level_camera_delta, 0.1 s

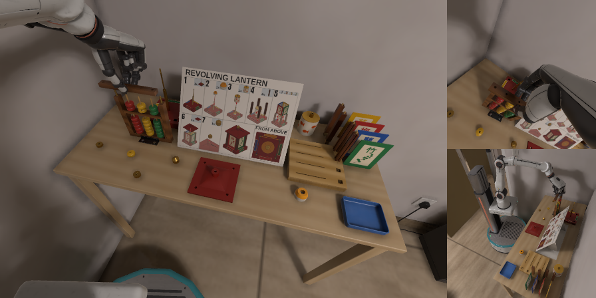R -293 359 578, 1 100 1, 22 -1 97, 19, tips 21 45 176, 34 85 178, 9 86 178, -14 60 79, -31 60 72. Camera 622, 2 75 66, 100 -3 0

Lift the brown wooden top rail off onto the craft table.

R474510464500500500485t502518495i498491497m499491497r500500500l501500500
